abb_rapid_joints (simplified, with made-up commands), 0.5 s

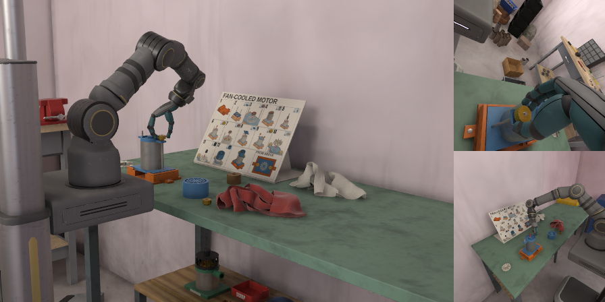R joints 3 43 35 76 10 81 -115, 433 221 156, 1 -1 -100, -75 66 -1, 28, tips 12 19 105, 20 60 106, 5 60 105. Torso joints 591. Base. Camera -620 -1223 463, 67 72 -20, 73 -68 1
MoveAbsJ [3.3,43.4,34.7,76.1,10.4,80.8,-115.3], v10, fine, tool0;
g_MoveTo 27.8;
Set_thumb [12.2,19.2,104.5];
Set_index [20.1,59.5,105.6];
Set_middle [5.0,59.7,105.0];
Set_torso [591.3];
Set_base [0.0,0.0,0.0];

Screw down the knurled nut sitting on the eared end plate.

MoveAbsJ [0.0,47.8,35.3,69.1,5.2,89.2,-121.6], v60, fine, tool0;
g_MoveTo 26.4;
Set_thumb [12.3,20.8,104.5];
Set_index [20.2,58.9,105.5];
Set_middle [5.0,58.7,105.0];
Set_base [0.1,-0.1,0.0];
